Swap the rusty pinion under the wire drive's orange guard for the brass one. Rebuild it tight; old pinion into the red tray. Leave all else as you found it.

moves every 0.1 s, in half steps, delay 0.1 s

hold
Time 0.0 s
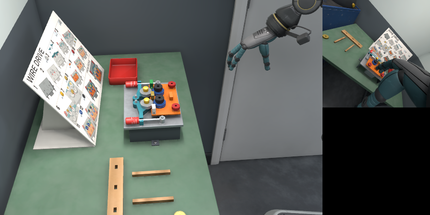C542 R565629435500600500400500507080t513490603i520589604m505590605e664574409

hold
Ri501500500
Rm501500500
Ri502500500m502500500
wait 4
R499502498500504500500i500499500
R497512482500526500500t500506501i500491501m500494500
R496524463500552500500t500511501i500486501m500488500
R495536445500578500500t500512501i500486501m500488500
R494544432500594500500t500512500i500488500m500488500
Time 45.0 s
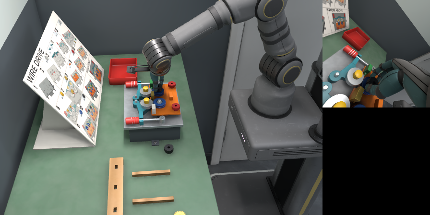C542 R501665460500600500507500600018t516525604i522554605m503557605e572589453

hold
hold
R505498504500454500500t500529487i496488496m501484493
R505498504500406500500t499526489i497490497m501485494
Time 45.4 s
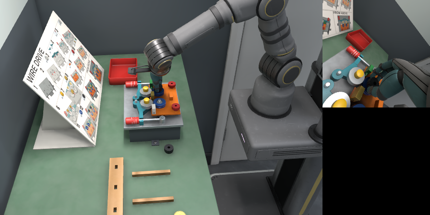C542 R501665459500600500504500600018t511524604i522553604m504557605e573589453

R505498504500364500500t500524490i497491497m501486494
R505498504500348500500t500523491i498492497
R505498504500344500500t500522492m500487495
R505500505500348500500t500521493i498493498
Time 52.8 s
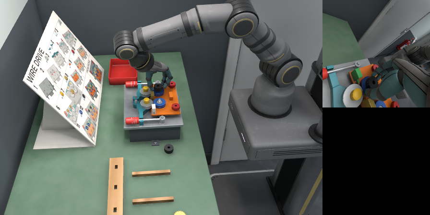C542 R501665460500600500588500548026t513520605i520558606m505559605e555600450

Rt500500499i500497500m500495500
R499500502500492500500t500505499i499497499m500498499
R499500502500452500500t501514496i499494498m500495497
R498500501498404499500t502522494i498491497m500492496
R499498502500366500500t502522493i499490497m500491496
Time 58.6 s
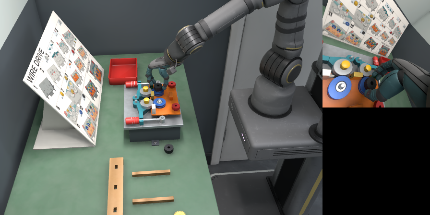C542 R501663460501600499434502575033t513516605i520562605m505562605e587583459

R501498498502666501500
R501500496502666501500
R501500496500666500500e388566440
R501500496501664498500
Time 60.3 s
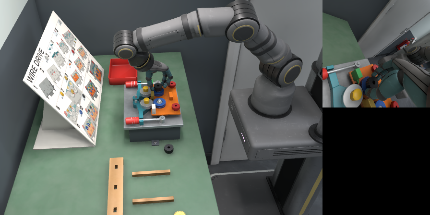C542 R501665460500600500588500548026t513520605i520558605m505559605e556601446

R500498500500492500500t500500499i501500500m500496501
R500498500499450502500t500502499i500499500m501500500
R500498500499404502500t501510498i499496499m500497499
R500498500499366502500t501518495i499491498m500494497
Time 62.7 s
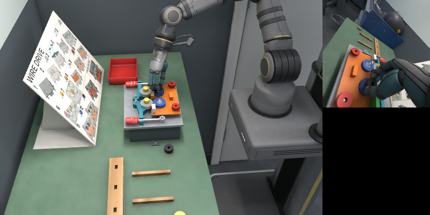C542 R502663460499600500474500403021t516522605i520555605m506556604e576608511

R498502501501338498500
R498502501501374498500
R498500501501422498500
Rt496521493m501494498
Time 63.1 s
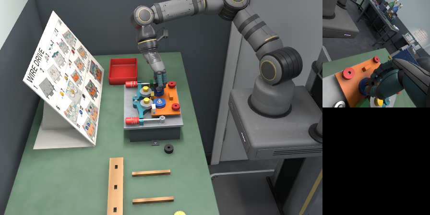C542 R502664460500600499550500414020t516522605i520555605m505555604e558619507

hold
hold
hold
R498500499500500500500
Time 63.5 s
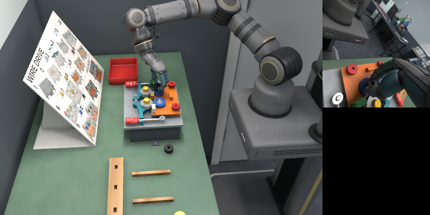C542 R502664460500600499559499419021t516522605i521555605m506556604e557619506

hold
Rt495521493
hold
Rt495520493m499494498
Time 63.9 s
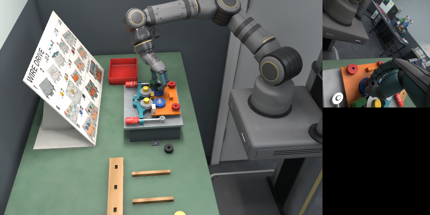C542 R502664460500600499559499419021t515522605i521555605m506556604e557620506

Rt498510497i499496499m500497499
Rt501500500i500501500m500499500
R496498499502530501500t502499500m500501500
R496494501504578501500t501499500i500502500m500502500
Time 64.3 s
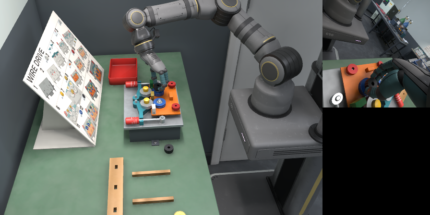C542 R501664459500600499557499418024t516519605i521556605m506556604e557620506

R499490504502622501500t500499500i500503500m500503500
R501490504502650501500t500498500i500504500m500504500
R501492502500662500500t499497500i500505500
R501496502498666499500t498497500m500503501e644384459
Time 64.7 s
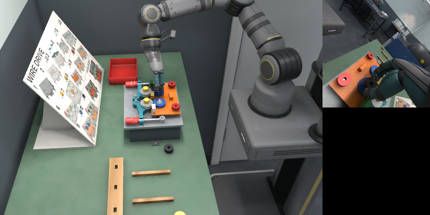C542 R501663459500600501492501400030t515517605i521560605m506560604e574610511

R501498502498666501500t498499500
R501498504498666501500t498500500i499500500
R501502504499658502500
R499508504500644500500e562416322
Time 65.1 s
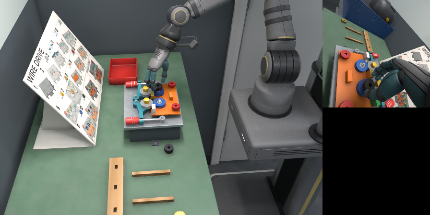C542 R501660460500600500418500443033t513516605i520562605m506562605e594590493

R499516502500630500500e533448345
R498516499498620499500e512472381
R500512500498616499500
R498508499498616501500
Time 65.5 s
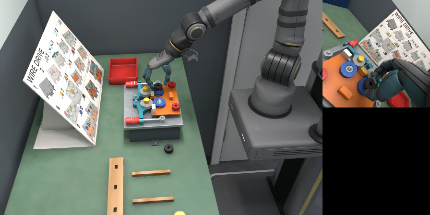C542 R502662460501600501400501506033t513516605i520562605m506562605e598583472

R496504501499628502500
R496500501501644502500
R496498501501656502500
R496496499503664503500
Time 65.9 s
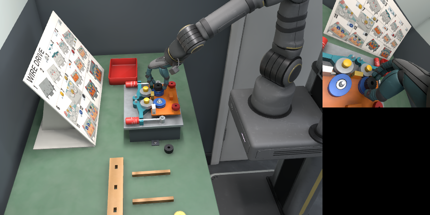C542 R501663460502600499429502570033t513516605i520562605m506562605e590583462

R498498499503666503500
R501498498502666501500
R501500496502666501500e389562421
R501500496500664500500
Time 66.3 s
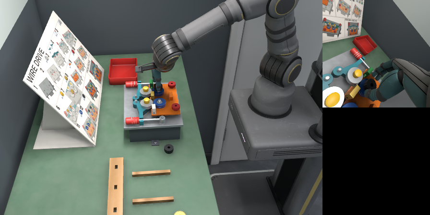C542 R501663460500600500510501600033t513516605i520562605m506562605e574589449

R501500496501664498500
R501500496501658498500
R499504496499620498500
R499508498498572499500
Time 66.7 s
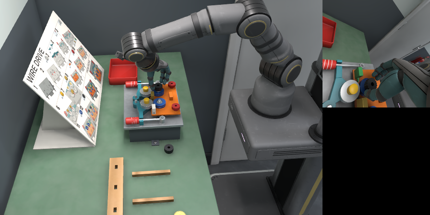C542 R501663460500600501580500560033t513516605i520562605m506562605e559600444

R499508498
hold
hold
R499500502
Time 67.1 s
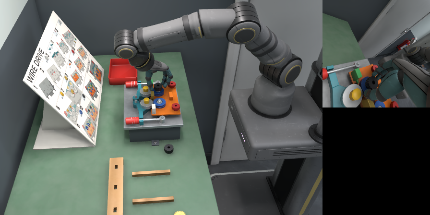C542 R501664460500600500588500548033t513516605i520562605m506562605e556602444

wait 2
Rt500506500i500496500m500495500
hold
Rt500506500i500495500m500495500
Rt500505500i500495500m499500500
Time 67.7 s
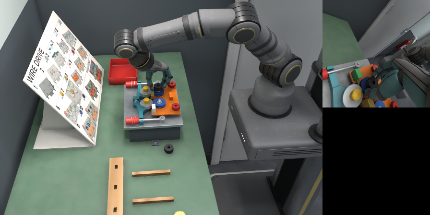C542 R501664460500600500588500548025t513520605i520559605m506558605e556602444

Rt499500500i500495500
R500500500500492500500t500508498i500497499m500496499
R500500500500450500500t501515495i499494498m500492497
R500500500500402500500t501513496i499496498m500494498
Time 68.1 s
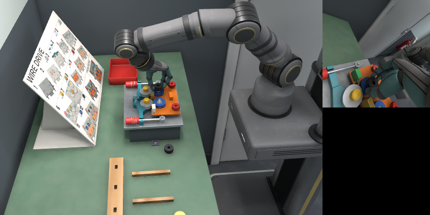C542 R501664460500600500585500553023t513522605i520557605m505558605e557601444

R499498502500364500500t501514496i499494498m500494498
R499496502500344500500t501515496i499493499m500493498
R499496502502336501500t501518494i499492498m500492497
R499496502502332501500t501520494i499491498m500491497
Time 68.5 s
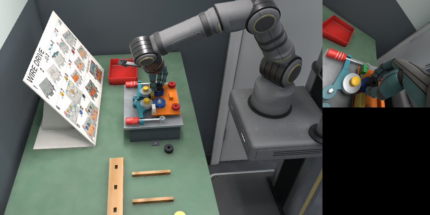C542 R501664460500600499525501597022t514522604i519556605m505557605e570591446

R500498500502332501500t501521493
R500498500502332501500
R500498500500332500500
R500496500500334500500
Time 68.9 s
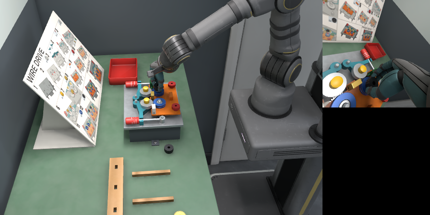C542 R501664460501600500440501580021t514522604i520556605m505556605e587584459

R500496500499350502500
R499496502499370502500
R499496502499386504500e529502560
R498494501501392504500
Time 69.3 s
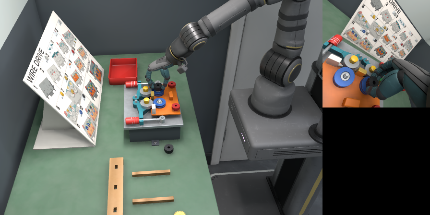C542 R502664460502600500402502518021t514523604i520557605m505557605e597583469

R497494503501394504500t501518494
R497494503499392502500t500515496i499493498m499492497e481532628
R496494501499378502500t501517495i499492498m499491497
R498496501500360500500t500520493i499491497m499491496
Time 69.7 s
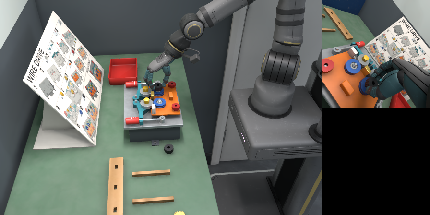C542 R502663460500600500408500461022t514522605i520556605m505557605e596586486

R498502501501346498500t500521493
R497502503501336498500
R497508503501332498500t500515495i500496499m501494498
R497508503500332500500t501516494
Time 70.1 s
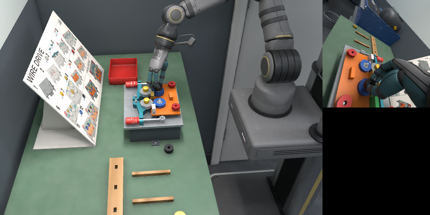C542 R502662460500600501467500406014t514527604i519552604m504555604e581605510

R497508503500332500500i499496499m500493498
R498506501500334500500
R498506501501366498500
R498506501501416498500m500493497
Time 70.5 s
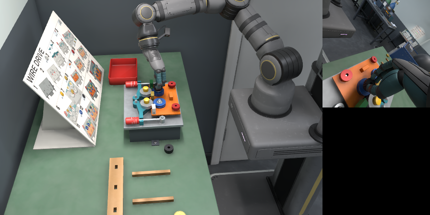C542 R501662460499600500550500413014t516527604i519553604m504554604e559618507

hold
hold
hold
hold
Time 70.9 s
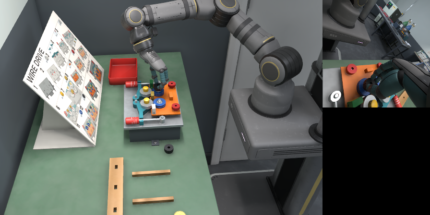C542 R501662460500600499564500423014t516527603i519553604m505554604e555620504

R499502502
R499500502502508501500t499512496i500497499m500495498
R499498502502550501500t498502499i500503500m501501499
R499498502502598501500t497492501i501508501m501507501
R499502504500638500500t497490501i501510502m501508501
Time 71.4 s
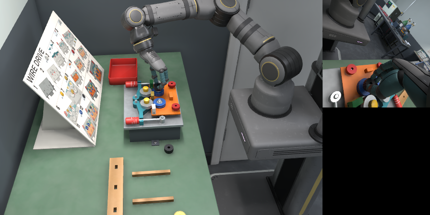C542 R501662459500600500555500417015t515526603i519553604m505555604e559618507

R499504504500658500500t497488501i501510501
R500504506498666499500t498490501i500504501
R501500504498668499500t500495500i500501500
R501498504498670501500t501500500
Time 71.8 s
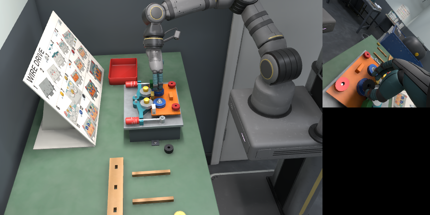C542 R501662459500600501478501402035t512515604i520563605m506562605e580606510

R501498504499668502500
R501504504499656502500
R501510504500640500500t500501500e560412315
R499516502498628499500e532448341
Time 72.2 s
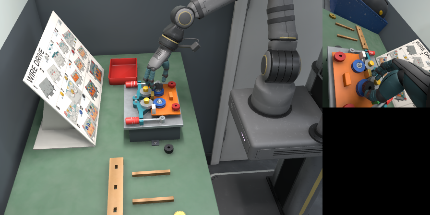C542 R501660460499600501411500454034t513516604i520562605m506562605e596586486

R499516502499620498500e512472377
R500512500498618499500
R498508499500622500500
R496504501499636502500
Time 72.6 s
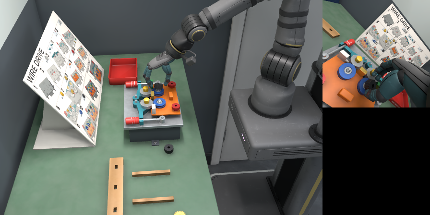C542 R502662460502600500401502516033t513516604i520562605m506562605e597583470

R496500501501652502500
R496498501503662503500
R498498499503666503500
R499498498503668503500
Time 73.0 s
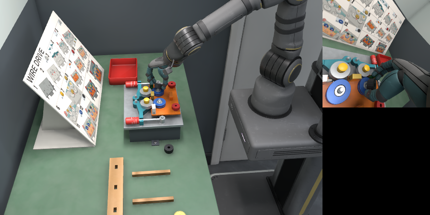C542 R501663460501600499442502582033t513516604i520562605m506562605e585584457

R501498498502668501500e388554411
R501498496502668501500
R501498496501668498500
R501500496501666498500
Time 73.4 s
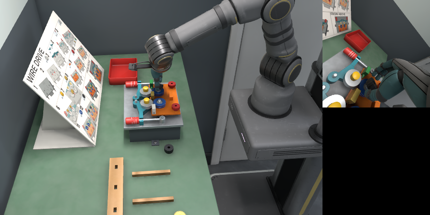C542 R501663460499600500528500596033t513516604i520562605m506562605e568593445

R499502496499648498500
R499508496499602498500
R499510498
hold
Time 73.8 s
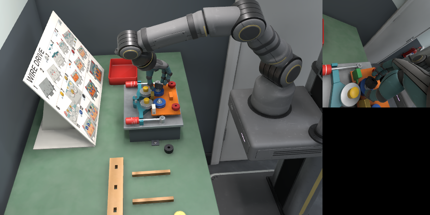C542 R501663460500600500585500553034t513516604i520562605m506563605e557601444

hold
hold
Rm499499500
Rm499498500
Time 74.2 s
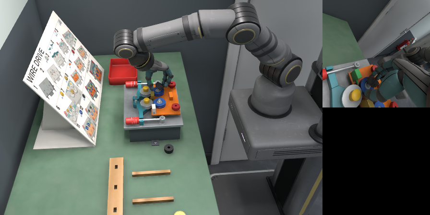C542 R501664460501600500588500548034t513516604i520563605m506563605e556602444

Ri499499500
hold
hold
Ri500498500
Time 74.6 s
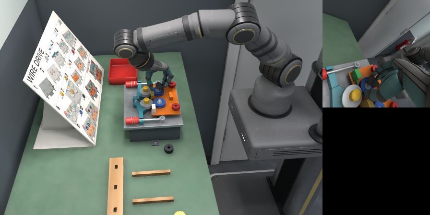C542 R501664460501600500588500548034t513516604i520563605m505563606e556602444

Rt500504500i500499500m501499500
Rt500505500
hold
Rt500504500i501500500
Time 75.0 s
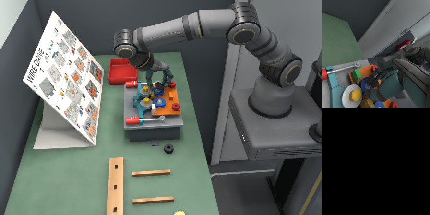C542 R501664460500600500588500548031t513520604i520563605m505563606e556602444

Rt500503500
Rt500503500
R498502501499482502500t500503500
R499502502499436502500t500503500
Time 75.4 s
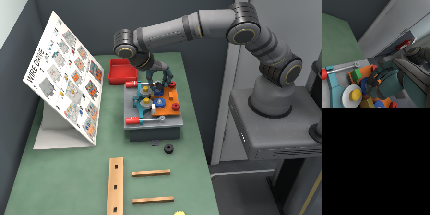C542 R501664460500600500587500550027t513524604i521563606m506564606e556602444

R500500500499390502500t500503500
R500498500500356500500t500503500i499499500
R498498499502340501500
R498498499502332501500t500503500
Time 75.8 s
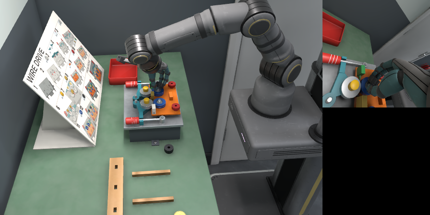C542 R501664460500600499541501591023t513527604i520563606m506563606e567593444

R499498498502330501500
R501496498502328501500t500503500
R501496496502330501500t500503500
R501496496500330500500
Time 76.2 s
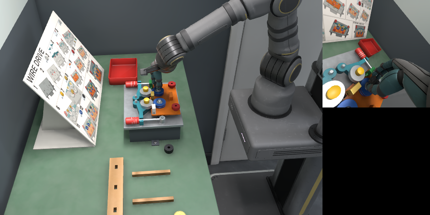C542 R501664460500600499454501589020t513530604i519562605m506562606e585584456

R501496496502348501500t500503500
R501498498501396502500t499503500
R500498500501442502500
R500498500t500503500
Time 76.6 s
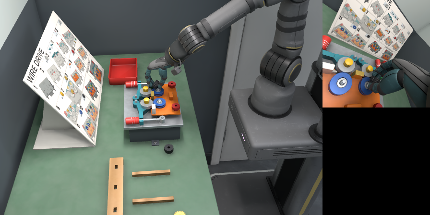C542 R501664460500600500410500543017t513533604i520563606m506563606e595583466

Rt500504500
hold
Rt500504498i500496499m500496499
Rt501511495i500492499m499492498
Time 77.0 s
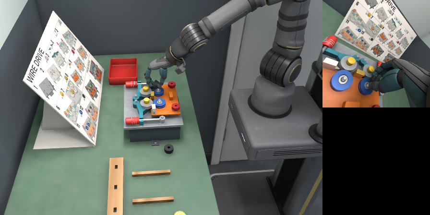C542 R501663460500600500408500539015t513535605i520563605m506562606e596583467

Rt502516492i499489498m499490497
Rt502513494m499492497
hold
R500496500t501510496m500493498
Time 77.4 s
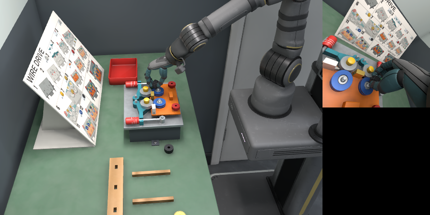C542 R501663460500600500408500539011t513537603i519562605m505560605e596583467

R500492500t501510496i500491498m500494498
R500484500t501509496
R500478500i500492498
R500472500
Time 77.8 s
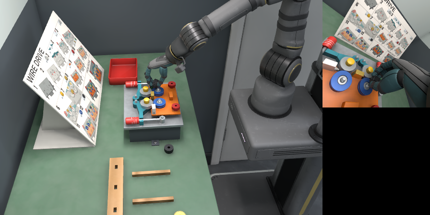C542 R501662460500600500408500539011t513536603i520560605m506560605e596583467

R499472502i499493499m500495499
R499480502i499494499
hold
hold
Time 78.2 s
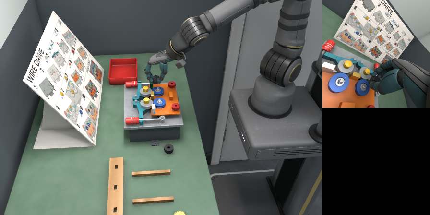C542 R501658460500600500408500539011t513536603i520561605m506559605e598583469

hold
hold
R501504527500512500500
R504512559500524500500
R508522604500542500500
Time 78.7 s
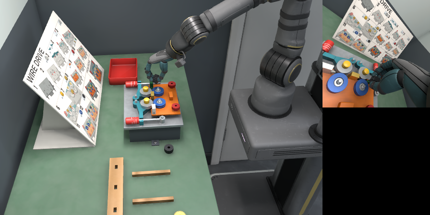C542 R502659463500600500410500544011t513536603i520561605m506559605e598583469

R511532638500554500500
R513544655500562500500
R514558658500564500500
R512580636500556500500
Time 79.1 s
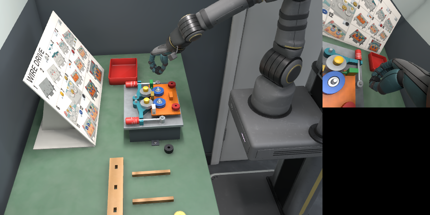C542 R503665484500600499427500568011t513536603i520561605m506559605e595583467

R509600608502544501500
R505608570502530501500
R505604541
R503582519500508500500e430522462
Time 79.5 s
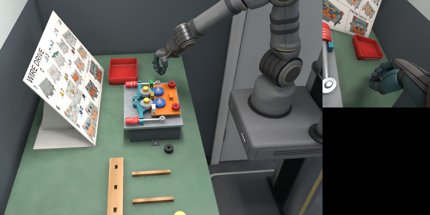C542 R505680498500600500442500581011t513536603i520561605m506559605e581585461

R502558509
R499536502t502509497
R499522502
hold
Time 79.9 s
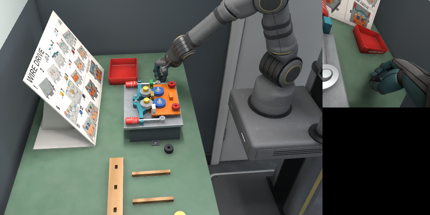C542 R505688499500600500443500582011t513536603i520561605m506559605e575587457

hold
hold
R498500499
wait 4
R500502500
R500504500
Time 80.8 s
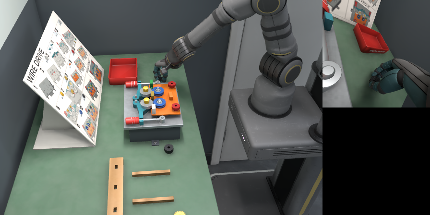C542 R505688499500600500443500582011t513536604i520561605m506559605e574587457

R500506500
R499506502
R499506502
R499506502
